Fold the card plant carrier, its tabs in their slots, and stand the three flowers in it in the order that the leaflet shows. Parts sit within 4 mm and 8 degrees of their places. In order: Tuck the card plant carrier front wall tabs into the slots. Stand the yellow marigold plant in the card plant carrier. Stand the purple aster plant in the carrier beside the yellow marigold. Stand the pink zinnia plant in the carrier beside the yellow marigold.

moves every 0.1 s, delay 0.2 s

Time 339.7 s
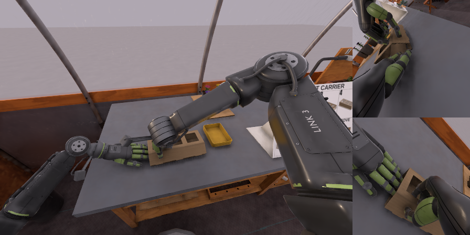C540 R482612323502599489477511597001t516535621i517558622m507544570r490540562l479539556e556529319 L448631323518598509404519478030t555396574i527356597m504346601r482356597l461379587e388606250

R502497491508499502500t500499501i499502502m500500497l501501498
R501497495505500502500t500497501i500501501m500500497r500501497l500500498 Lm503529522
R501498498t500495502i500498500m500500497l500500498
Rt500495501i500498499l500501499
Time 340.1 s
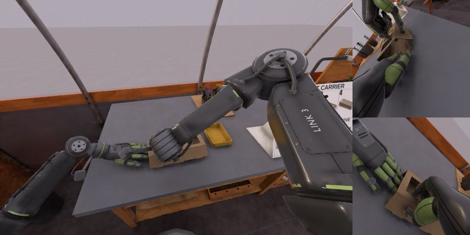C540 R483611320500600499476501597007t516533623i515567625m507544567r490541560l479540554e554528319 L448631323518598509405519478030t555396574i527357597m504346601r482356597l461379587e388606250

Rt500495501i500498499m500500501r500501500l500501500
Ri500499499m500500503r500500502l500500502
R500499500t500496501i500499500m500500504r500500503l500499503 Li500505505
Ri500499500m500500504r500499503 Lm503529523
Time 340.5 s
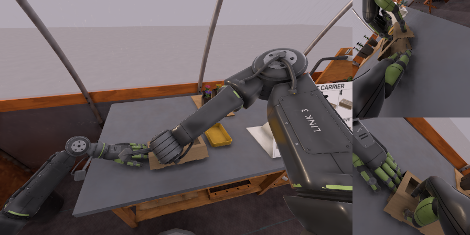C540 R483611320500600500477500597013t516528624i515568625m507544566r490541559l479541553e554528319 L449631323518598509404519478029t555396574i526357597m504346601r482356597l461379587e388606250

Ri500499500r500500503l500499502 Lm503528522
Rt501506499i501491498m500500502 Li500505506
Rt502520494i503478493m499500500r499500500
Rt504534486i506465485m500500498r500500498l501501498
